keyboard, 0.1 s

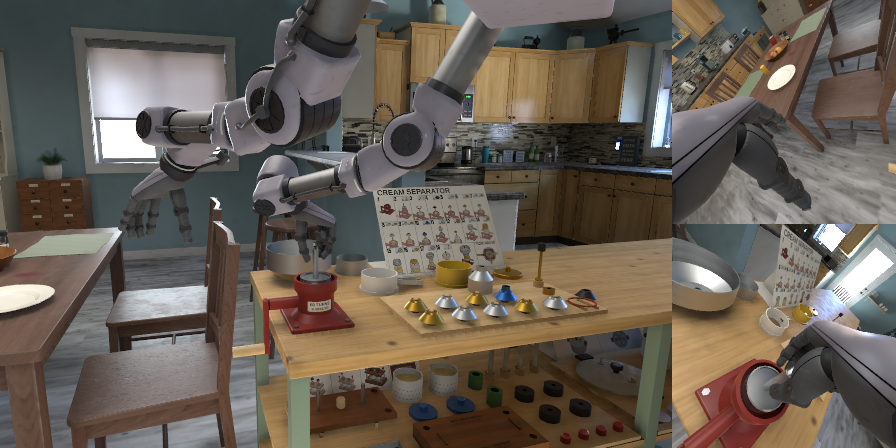R -50 279 1066, 3 100 3, 73 -4 68, 26, tips 15 26 125, 22 68 126, 5 67 125, -11 40 66, -27 38 59. L -334 195 895, 0 100 0, 88 0 -47, 96, tips 15 12 123, 26 -105 124, 5 -106 125, -16 -106 122, -40 -102 103. Base. Camera 1241, 0 19 98, 100 0 0

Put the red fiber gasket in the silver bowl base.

R> r9 x1
